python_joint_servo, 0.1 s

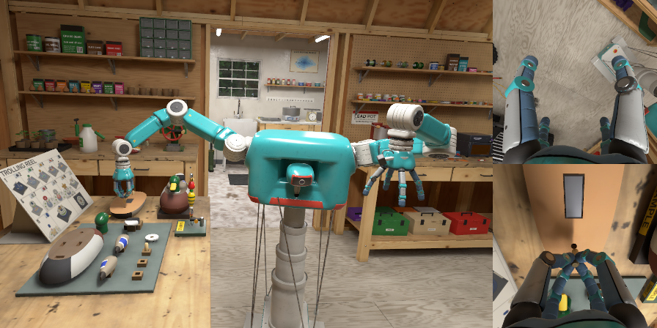R joints 51 126 -99 85 -50 56 75, 148 -748 90, 0 1 -100, 51 86 1, 5, tips 0 -9 121, 10 0 122, 0 10 121, -9 0 122. L joints 99 57 -66 81 -76 106 -42, 509 249 300, 1 0 -100, 0 -100 0, 126, tips 0 73 123, 73 0 123, 0 -73 123, -73 0 123. Torso joints 412. Base. Camera 1408 -49 569, -97 -13 -23, -14 99 4
right.servo_j([0.897, 2.203, -1.729, 1.489, -0.870, 0.984, 1.317])
right.gripper.move(0.005)
right.move_thumb(0.000, -0.009, 0.121)
right.move_index(0.010, 0.000, 0.122)
right.move_middle(0.000, 0.010, 0.121)
right.move_ring(-0.009, 0.000, 0.122)
left.servo_j([1.731, 1.000, -1.159, 1.410, -1.324, 1.855, -0.736])
left.gripper.move(0.126)
left.move_thumb(0.000, 0.073, 0.123)
left.move_index(0.073, 0.000, 0.123)
left.move_middle(0.000, -0.073, 0.123)
left.move_ring(-0.073, 0.000, 0.123)
torso.move(0.412)
base.move(0.000, 0.000, 0.000)

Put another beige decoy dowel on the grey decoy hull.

right.servo_j([0.898, 2.183, -1.763, 1.476, -0.842, 0.946, 1.291])
right.gripper.move(0.000)
right.move_thumb(0.000, 0.018, 0.098)
right.move_index(-0.028, -0.001, 0.083)
right.move_middle(0.000, -0.026, 0.085)
right.move_ring(0.030, -0.001, 0.080)
